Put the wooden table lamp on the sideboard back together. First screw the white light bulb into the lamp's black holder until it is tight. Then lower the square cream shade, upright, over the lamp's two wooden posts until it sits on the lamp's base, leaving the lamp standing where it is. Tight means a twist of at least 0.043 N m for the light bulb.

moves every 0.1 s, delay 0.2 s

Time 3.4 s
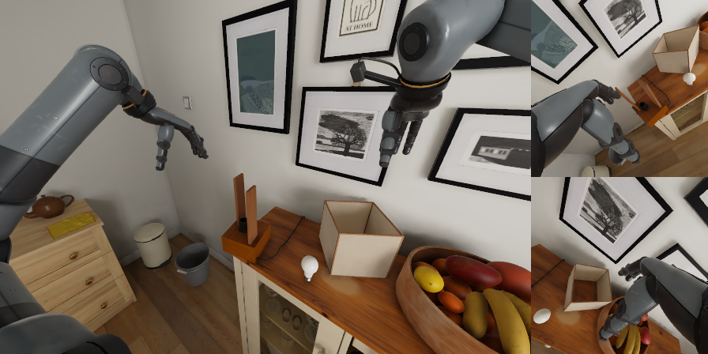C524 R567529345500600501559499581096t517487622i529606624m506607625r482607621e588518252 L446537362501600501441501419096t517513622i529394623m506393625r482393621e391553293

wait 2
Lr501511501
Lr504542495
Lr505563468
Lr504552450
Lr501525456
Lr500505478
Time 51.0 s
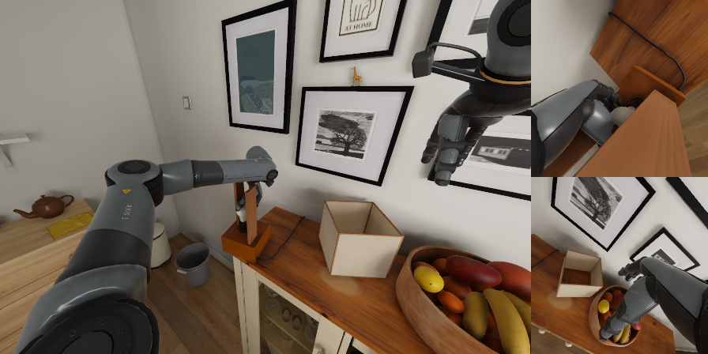C524 R577529325500600501559499581096t517487622i529606623m506607625r482607621e603520235 L478602399442576471461443428059t517492624i527417625m506417624r487460565e433543333

hold
Lt500499500i500505500m500505500r500500501
hold
L500500499499502500500t500499500i500505500m500505500
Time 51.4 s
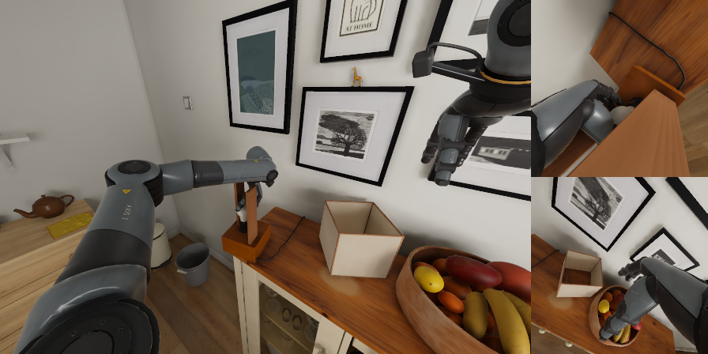C524 R577529325500600501559499581096t517487622i529606623m506607625r482607621e603520235 L478602399442576471461443428058t517491624i527417625m506417624r487459565e433543333

L500500499499504499500t500498500i500500499m500500499
L500500499497512496500t500494500i500501500m500501500r500500499
L499499499492524491500t500490500i500503500m500502500r500500497
L499499498488532489500t500488500m500504500
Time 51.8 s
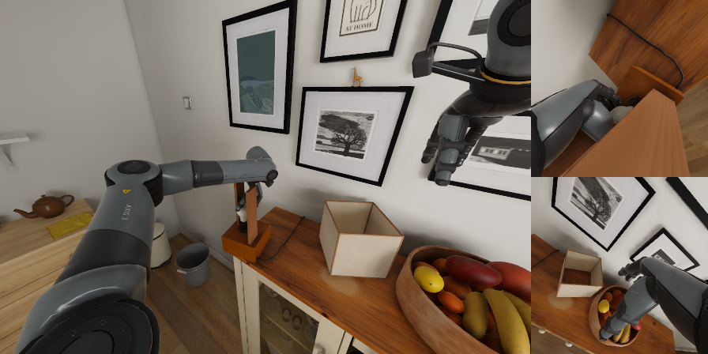C524 R577529325500600501559499581096t517487622i529606623m506607625r482607621e603520235 L478602399442576472459443429053t517491624i526422625m506422624r487459566e433543333

L500499499486536490500t500488499i500505499m500505499r500500497
L500500500484536493500i499507499m500506499r500500497
L500500500483535496500
L501500500487527498500r500500497e517501507
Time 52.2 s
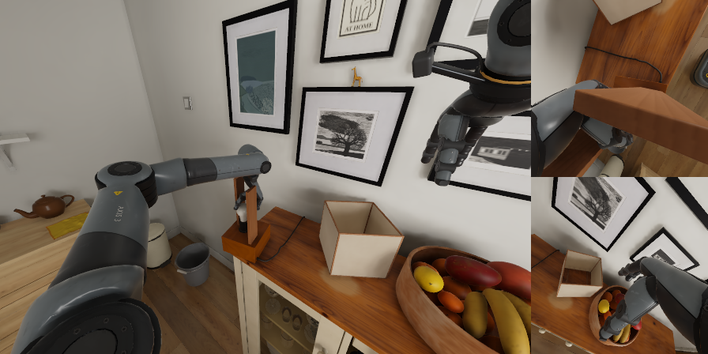C524 R577529325500600501559499581096t517487622i529606623m506607625r482607621e604520236 L478602399443581486426442465049t517487624i526421625m506422624r487459563e430544332

L500500500494513499500
L500499500t500489499m500504499r500499497
hold
hold
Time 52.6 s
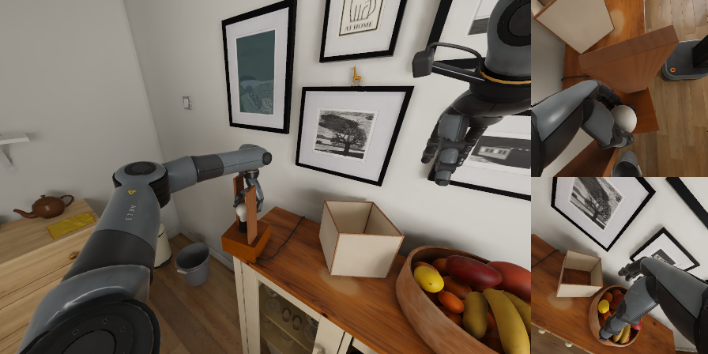C524 R577529325500600501559499581096t517487622i529606623m506607625r482607621e603520235 L478602399442581494418443506049t518488624i526422625m506424624r487459560e435544334

Lr500499498
Lt500492499i500505499m500503499r500499499
Lt500497500i500502500m500501500r500500501
Lt500501500i500499500m500499500r500501501
L500500500t500501500i500499500m500499500
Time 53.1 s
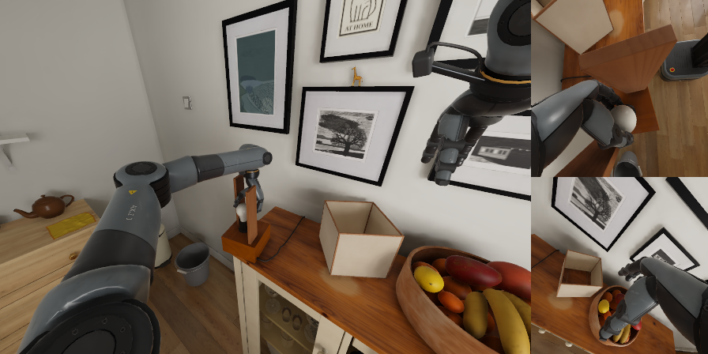C524 R577529325500600501559499581096t517487622i529606623m506607625r482607621e603520235 L478602399442581494418442506050t518488624i526421625m506423624r487458558e436545335

L500500500501497500500t500502500i500498500m500498500
L500500500507484501500t500503500i500498500m500498500
L499500500513471502500t500503500i500497500m500497500
L499500500516464505500
L500500501517462508500t500499500i500498500m500497500r500501503
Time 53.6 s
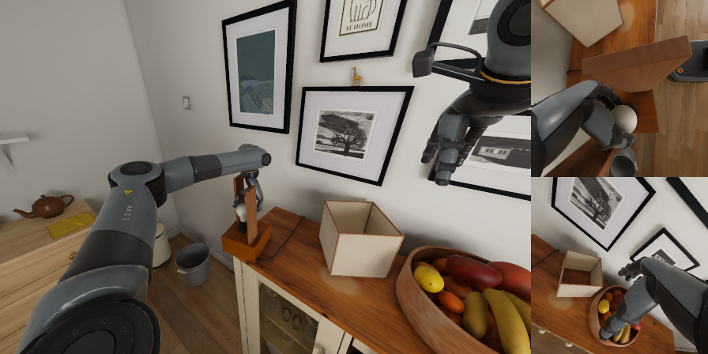C524 R577529325500600501559499581096t517487622i529606623m506607625r482607621e603520235 L478602399443581490420442488055t517491624i527419625m506420624r487459558e434544333

L501501502515462511500r500501505
L501501502512465511500r500501506
L502500502507479507500t499499500r500500505
Lr500500504
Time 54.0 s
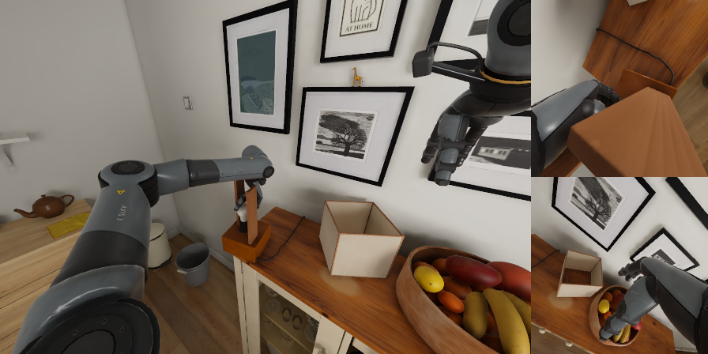C524 R577529325500600501559499581096t517487622i529606623m506607625r482607621e604520236 L478602399442577475450442435057t518491624i527417625m506417624r487460561e431543332

hold
hold
hold
Lt500497500i500503500m500502501
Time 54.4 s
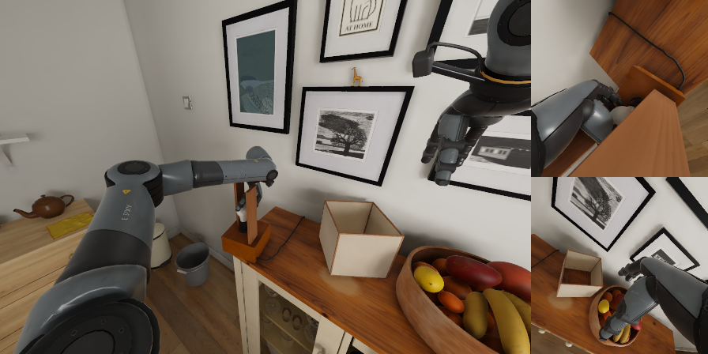C524 R577529325500600501559499581096t517487622i529606623m506607625r482607621e604520235 L478602399442576471461443428058t517491624i527416625m506417624r487460566e433543333

Lt500495500i500505500m500505501
L500500500499502500500t500499500
L500500499498507498500i500505500m500505500
L500500499495518493500t500497500i500501500m500501499
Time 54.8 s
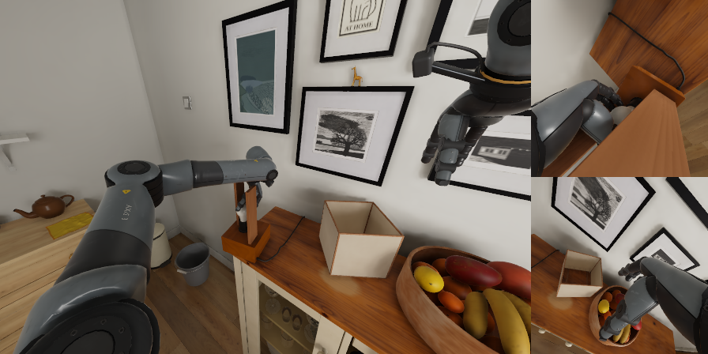C524 R577529325500600501559499581096t517487622i529606623m506607625r482607621e603520235 L478602399442576471460443428053t517490624i527420625m506420625r487460566e433543333

L499500498490529490500t500493500i500502500m500502499r500500498
L499499498487535490500t501488499i500503499m500503499r500500497e497497498
L499499499485536491500
L500500499484536494500t500489499i500506499m500506499r500500497
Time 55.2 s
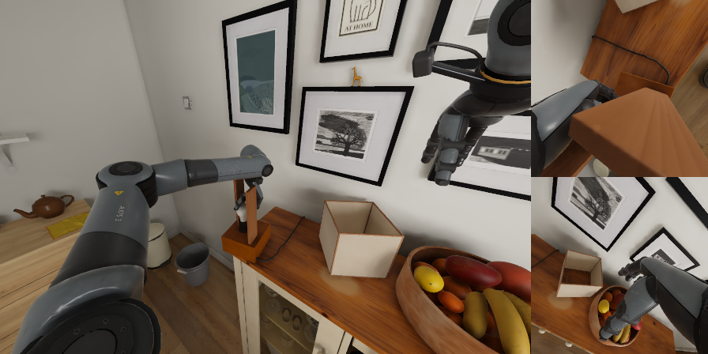C524 R577529325500600501559499581096t517487622i529606623m506607625r482607621e603520235 L478602399442580482434442452050t517489624i526422625m506423624r487460565e430543332

L501500499484533497500i499508499r500500497
L501500499490520499500
Lr500500497
L499500499499501500500
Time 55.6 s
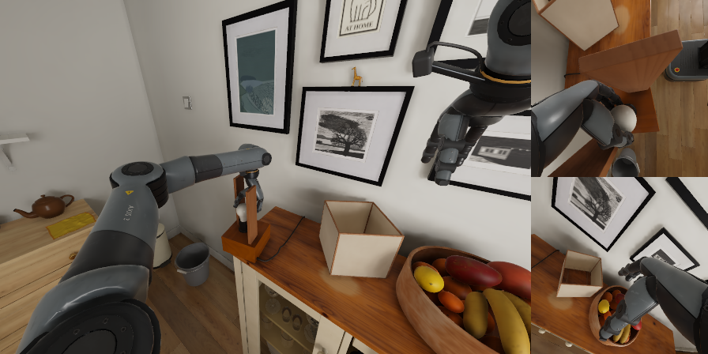C524 R577529325500600501559499581096t517487622i529606623m506607625r482607621e603520235 L478602399442581494418442503048t518487624i526421624m506423624r487460562e434544334

hold
Lt497489499r500499498
Lt498492500i500505500m500503500
Lt499497500i500502500m500501500r500500499
Lt501500500i500499500m500499500r500501501
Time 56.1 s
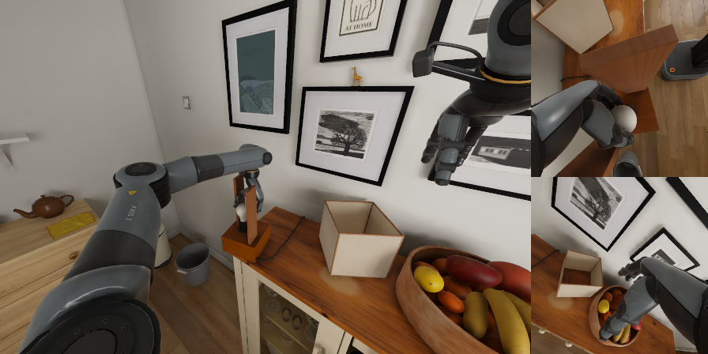C524 R577529325500600501559499581096t517487622i529606623m506607625r482607621e603520235 L478602399442581494418442506049t518488624i526422625m506424624r487459558e435545334

Lt500501500i500499500m500499500
L500500500501497500500t500502500i500498500m500498500
L500500500507484501500t500503500i500498500m500498500
L499499501514471502500t500503500i500497500m500497500
L499499501517465505500m500498500
L500500501516462507500t499500500m500497500r500500503
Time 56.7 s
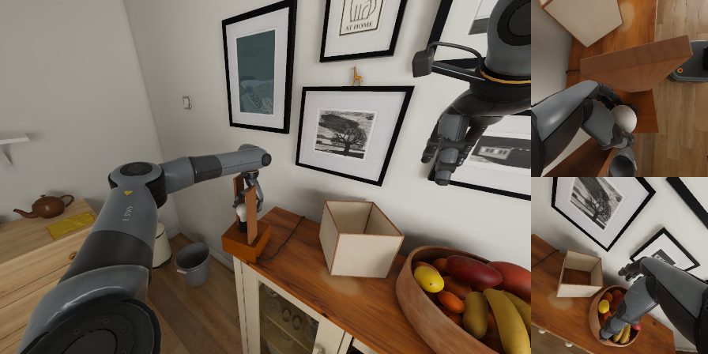C524 R577529325500600501559499581096t517487622i529606623m506607625r482607621e603520235 L478602399442581490420441488055t518491624i527419625m506421624r487460559e434544334

L501501502515462510500t499499500m500497500r500500505e503496501
L502501503512465512500t499498500r500500506
L502500502507479508500r500500505
hold
